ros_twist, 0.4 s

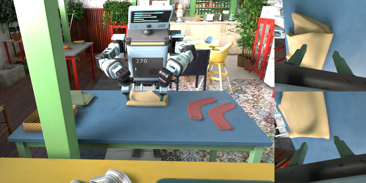R 537 -123 100, -50 9 -86, 87 1 -50, 71. L 532 99 95, -50 -8 -86, 86 0 -51, 71. Base. Camera 1845 22 663, -92 -6 -38, -6 100 -2

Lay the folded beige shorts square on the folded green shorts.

right_twist: {linear: {x: -0.012, y: 0.050, z: -0.046}, angular: {x: 0.00, y: 0.17, z: -0.01}}
right_gripper: {position: 0.071}
left_twist: {linear: {x: -0.006, y: -0.009, z: -0.039}, angular: {x: 0.01, y: 0.19, z: 0.01}}
left_gripper: {position: 0.071}
cmd_vel: {linear: {x: 0.000, y: 0.000}, angular: {z: 0.000}}
